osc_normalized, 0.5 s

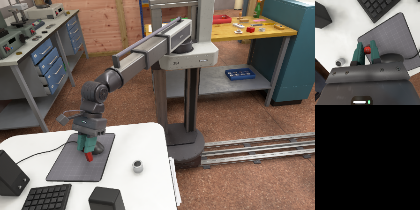R 749 -449 113, 49 -28 -83, -50 -87 0, 18. Camera 1251 -235 602, -82 5 -57, 10 99 -6

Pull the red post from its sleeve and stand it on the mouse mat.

[-0.001, -0.002, -0.098, 0.000, 0.000, 0.000, 1.00]
